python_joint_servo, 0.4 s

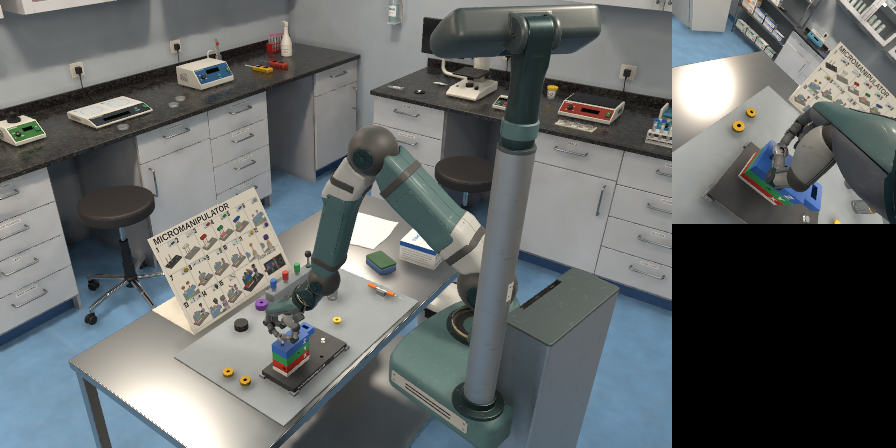R joints -19 41 126 -25 7, 509 179 129, -2 7 -100, 97 24 0, 10, tips 18 25 106, 19 57 109, 6 44 68. Torso joints 840. Base. Camera -471 875 1125, 65 -58 -49, -67 -74 0
arm.servo_j([-0.339, 0.724, 2.198, -0.432, 0.125])
arm.gripper.move(0.010)
arm.move_thumb(0.018, 0.025, 0.106)
arm.move_index(0.019, 0.057, 0.109)
arm.move_middle(0.006, 0.044, 0.068)
torso.move(0.840)
base.move(0.000, 0.000, 0.000)

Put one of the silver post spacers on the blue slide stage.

arm.servo_j([-0.339, 0.764, 2.187, -0.461, 0.125])
arm.gripper.move(0.008)
arm.move_thumb(0.017, 0.026, 0.106)
arm.move_index(0.020, 0.053, 0.106)
arm.move_middle(0.006, 0.044, 0.067)
